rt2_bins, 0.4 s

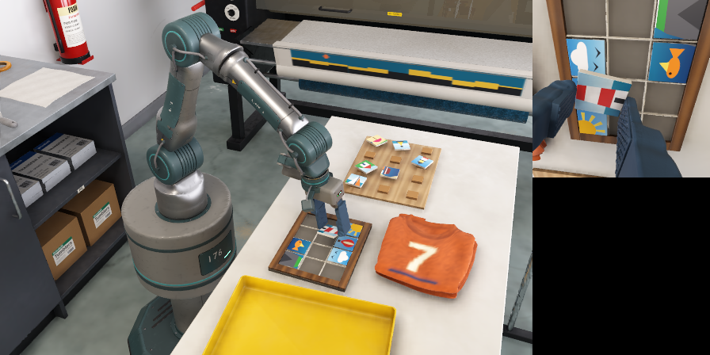R 528 31 75, 6 18 -98, -100 -1 -6, 46. Base. Camera 1067 -803 915, -53 62 -58, 78 63 -4

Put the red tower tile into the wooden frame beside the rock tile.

0 130 72 116 159 157 168 135 128 128 128
